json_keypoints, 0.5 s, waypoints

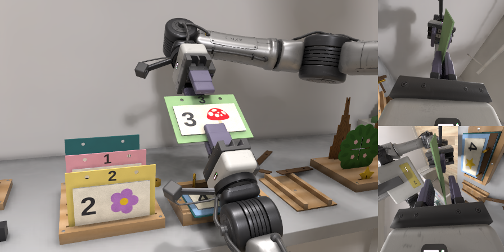R 547 -137 218, -66 48 -57, 46 -34 -82, 33. L 486 -91 166, 67 -48 57, -46 34 82, 4. Base. Camera 212 406 343, 53 -80 -28, -83 -56 4
{"right": {"points": [626.6, -195.1, 287.1, 534.9, -128.2, 239.9, 559.6, -146.3, 196.3]}, "left": {"points": [405.4, -32.8, 97.5, 480.1, -86.6, 175.4, 491.0, -94.7, 155.7]}, "base": [0.0, 0.0, 0.000]}

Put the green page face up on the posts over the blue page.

{"right": {"points": [617.9, -210.4, 298.7, 538.2, -138.1, 235.1, 581.6, -165.6, 187.9]}, "left": {"points": [397.5, -30.9, 99.6, 477.0, -88.2, 169.6, 485.3, -94.3, 152.4]}}
